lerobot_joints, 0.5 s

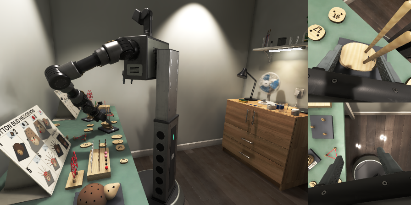R joints 115 34 -124 134 -71 -9 36, 442 -281 322, 22 -13 -97, -52 -86 0, 72. L joints 54 51 -112 107 -20 4 -150, 308 174 62, -13 -69 -71, -98 18 0, 74. Torso joints 876. Base. Camera -543 1042 480, 45 -87 -22, -89 -46 2
{"right_j1.pos": 115.4, "right_j2.pos": 33.8, "right_j3.pos": -123.9, "right_j4.pos": 134.1, "right_j5.pos": -70.9, "right_j6.pos": -9.3, "right_j7.pos": 36.4, "right_grip.pos": 65, "left_j1.pos": 54.5, "left_j2.pos": 50.7, "left_j3.pos": -112.0, "left_j4.pos": 107.2, "left_j5.pos": -20.4, "left_j6.pos": 3.7, "left_j7.pos": -150.4, "left_grip.pos": 67, "t1.pos": 876.2, "forward.pos": 0.0, "left.pos": 0.0, "turn_left.pos": 0.0}

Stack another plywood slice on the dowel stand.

{"right_j1.pos": 115.4, "right_j2.pos": 33.7, "right_j3.pos": -123.9, "right_j4.pos": 134.2, "right_j5.pos": -70.9, "right_j6.pos": -9.3, "right_j7.pos": 36.5, "right_grip.pos": 65, "left_j1.pos": 54.4, "left_j2.pos": 52.0, "left_j3.pos": -112.0, "left_j4.pos": 107.7, "left_j5.pos": -20.2, "left_j6.pos": 4.1, "left_j7.pos": -150.6, "left_grip.pos": 81, "t1.pos": 876.3, "forward.pos": 0.1, "left.pos": 0.0, "turn_left.pos": 0.0}
